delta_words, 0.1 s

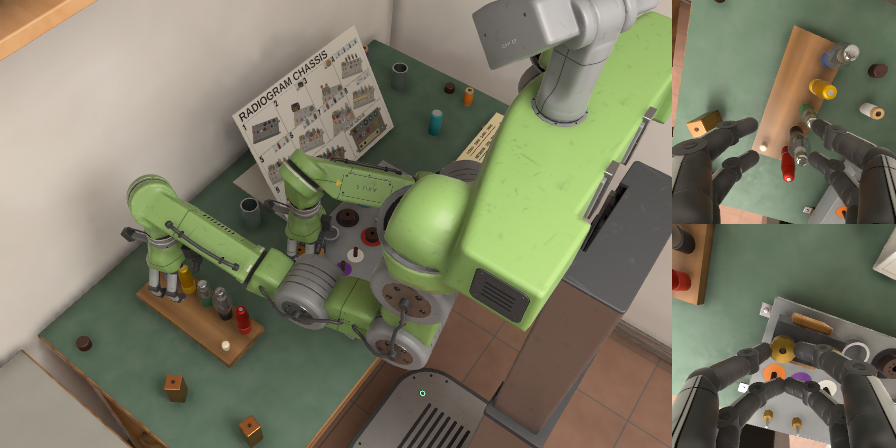R -51 1206 805, 1 100 -1, 30 1 96, 18, tips 19 -18 146, 18 17 146, -18 6 142, -18 -6 142. L -300 1157 704, 0 100 0, 31 0 95, 50, tips 18 33 147, 18 -33 147, -18 -33 147, -18 33 147. Base. Camera 1341, 1 81 59, 100 -1 0

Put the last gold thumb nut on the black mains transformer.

R down 6 tipaway 0 close 15t500514494i500479491m500489495r500510495 L right 0 open 1t500500500i500500500m500500500r500500500 B500500500
